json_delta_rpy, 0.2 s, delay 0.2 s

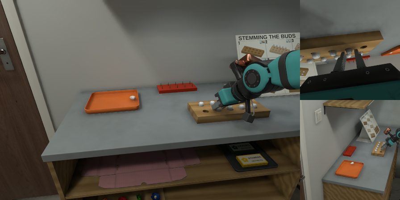R 538 -62 840, 69 -9 -72, 13 99 0, 28. Camera 107 411 1155, 82 -37 -43, -42 -91 -3

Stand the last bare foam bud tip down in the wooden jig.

{"arm": {"position": {"x": 15.3, "y": 12.9, "z": 13.0}, "rotation": {"roll": 0.5, "pitch": 1.8, "yaw": -5.4}, "grip": 0.27}}
